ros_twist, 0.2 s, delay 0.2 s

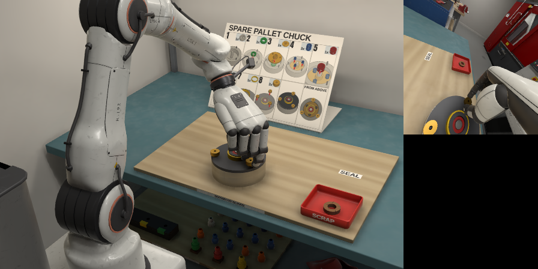R 520 -88 91, 1 -1 -100, -46 -89 1, 8, tips 20 46 176, 22 87 178, 9 64 89, -15 61 79, -31 59 72. Base. Camera -450 -595 776, 72 49 -49, 53 -85 -6

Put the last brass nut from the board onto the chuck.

twist: {linear: {x: 0.004, y: 0.003, z: 0.001}, angular: {x: 0.01, y: 0.01, z: -1.42}}
gripper: {position: 0.000}
thumb: {thumb_x: 0.000, thumb_y: 0.000, thumb_z: 0.000}
index: {index_x: 0.000, index_y: 0.000, index_z: 0.000}
middle: {middle_x: 0.000, middle_y: 0.000, middle_z: 0.000}
ring: {ring_x: 0.000, ring_y: 0.000, ring_z: 0.000}
little: {little_x: 0.000, little_y: 0.000, little_z: 0.000}
cmd_vel: {linear: {x: 0.000, y: 0.000}, angular: {z: 0.00}}
